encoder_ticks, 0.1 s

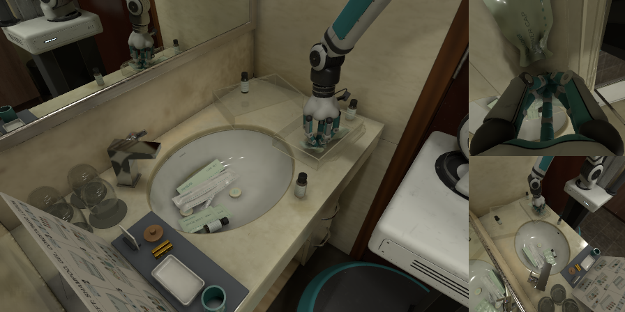R joints 19 25 126 6 39 -133, 421 -110 834, -13 11 -98, -32 94 15, 0, tips 0 -8 145, 11 -5 145, 4 4 144, -6 10 147, -9 -1 146. Torso joints 643. Base. Camera 149 565 1416, 50 -54 -68, -76 -65 -4
2268,2327,3479,2112,2493,533,0,0,-8,145,11,-5,145,4,4,144,-6,10,147,-9,-1,146,643,0,0,2048

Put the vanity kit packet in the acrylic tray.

2268,2338,3480,2112,2480,533,1,0,-2,141,2,0,139,-1,-2,139,2,-3,139,3,1,138,643,0,0,2048
